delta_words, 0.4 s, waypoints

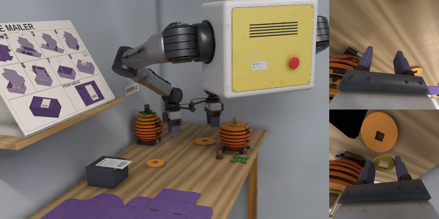R 206 500 1707, 0 100 0, -21 0 98, 51. L 18 519 1659, 0 100 0, 24 0 -97, 54. Base. Camera 592, -1 24 97, 100 5 0

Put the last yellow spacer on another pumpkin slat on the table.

R left 41 up 3 near 13 cw 3 close 4 L right 0 B500500500
